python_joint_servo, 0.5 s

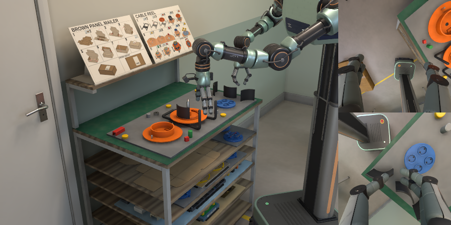R joints -39 60 129 49 -71 34, 258 -338 134, 2 12 -99, 100 -3 2, 24, tips 0 -21 145, 12 20 147, -12 20 147. L joints 53 0 54 0 -107 90, 656 236 269, 0 0 -100, 0 -100 0, 126, tips 0 75 145, 12 -74 147, -12 -74 147. Torso joints 903. Base. Camera 1051 1606 853, -17 -90 -40, -98 20 -4
right.servo_j([-0.689, 1.041, 2.244, 0.850, -1.232, 0.594])
right.gripper.move(0.024)
right.move_thumb(0.000, -0.021, 0.145)
right.move_index(0.012, 0.020, 0.147)
right.move_middle(-0.012, 0.020, 0.147)
left.servo_j([0.921, -0.001, 0.942, -0.002, -1.863, 1.572])
left.gripper.move(0.126)
left.move_thumb(0.000, 0.075, 0.145)
left.move_index(0.012, -0.074, 0.147)
left.move_middle(-0.012, -0.074, 0.147)
torso.move(0.903)
base.move(0.000, 0.000, 0.000)

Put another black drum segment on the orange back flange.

right.servo_j([-0.694, 1.021, 2.227, 0.859, -1.350, -0.401])
